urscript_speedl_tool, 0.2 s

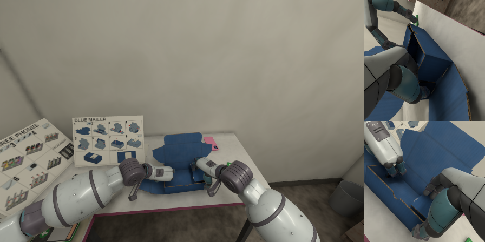R 93 598 447, -11 97 22, -45 -24 86, 85, tips 22 6 153, 30 111 154, 6 112 154. L -91 639 490, -3 79 61, -100 1 -7, 0, tips 20 -49 152, 28 -67 154, 6 -65 154. Base. Head -1 31. Camera 675, 0 52 86, 100 0 0

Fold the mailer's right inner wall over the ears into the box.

speedl(in_tool([-0.003, -0.005, 0.001, -0.03, 0.13, -0.07]), a=5) # right
rq_move(65) # right
set_thumb([0.000, -0.015, 0.000]) # right
set_index([-0.003, 0.008, 0.000]) # right
set_middle([-0.002, 0.018, 0.000]) # right
speedl(in_tool([0.000, 0.000, 0.000, 0.00, 0.00, 0.00]), a=5) # left
rq_move(255) # left
set_thumb([0.000, 0.000, 0.000]) # left
set_index([0.000, 0.000, 0.000]) # left
set_middle([0.000, 0.000, 0.000]) # left
set_base([0.000, 0.000, 0.00])
set_head([0.00, 0.00])
